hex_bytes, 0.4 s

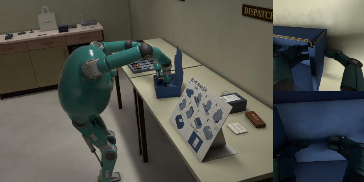R 156 876 1861, 2 100 1, -3 -1 100, 46, tips 0 -32 129, 12 31 130, -12 32 131. L 115 854 2016, 12 94 -31, 2 31 95, 31, tips 0 24 127, 12 -26 129, -12 -24 129. Base. Camera 879, -4 41 91, 100 9 0

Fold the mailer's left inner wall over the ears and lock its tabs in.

8008008008008008009428008008008008008008007F480086882888E58286B7E1BE88007EE8278007CE8178007BC824800800800
